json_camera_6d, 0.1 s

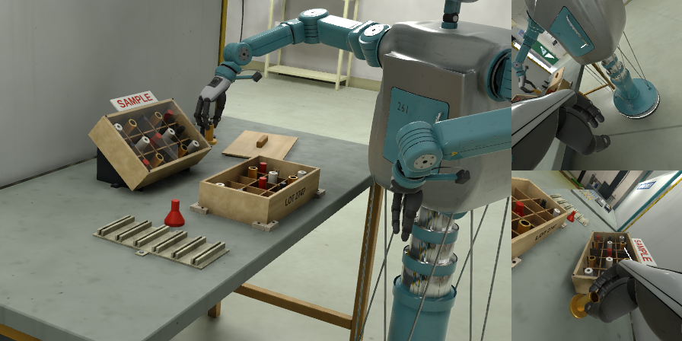R -130 -133 2059, -9 95 31, -68 17 -72, 17, tips 16 33 124, 24 65 125, 6 64 125. L 291 119 1410, -5 96 26, 1 26 -96, 24, tips 15 -27 124, 24 -66 125, 6 -66 125. Base. Camera 628, 8 -95 -30
{"right": {"position": [-0.130, -0.133, 2.059], "rotation": [0.730, 0.276, -0.625, -0.677, 0.170, -0.716], "gripper": 0.017, "thumb": [0.016, 0.033, 0.124], "index": [0.024, 0.065, 0.125], "middle": [0.006, 0.064, 0.125]}, "left": {"position": [0.291, 0.119, 1.410], "rotation": [0.998, 0.050, 0.022, 0.008, 0.265, -0.964], "gripper": 0.024, "thumb": [0.015, -0.027, 0.124], "index": [0.024, -0.066, 0.125], "middle": [0.006, -0.066, 0.125]}, "base": [0.000, 0.000, 0.000]}

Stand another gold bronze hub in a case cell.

{"right": {"position": [-0.096, -0.133, 2.017], "rotation": [0.731, 0.268, -0.627, -0.677, 0.170, -0.716], "gripper": 0.002, "thumb": [0.017, 0.046, 0.120], "index": [0.023, 0.058, 0.123], "middle": [0.006, 0.057, 0.122]}, "left": {"position": [0.291, 0.119, 1.410], "rotation": [0.998, 0.051, 0.022, 0.008, 0.265, -0.964], "gripper": 0.024, "thumb": [0.015, -0.028, 0.124], "index": [0.024, -0.065, 0.125], "middle": [0.006, -0.067, 0.125]}, "base": [0.000, 0.000, 0.000]}
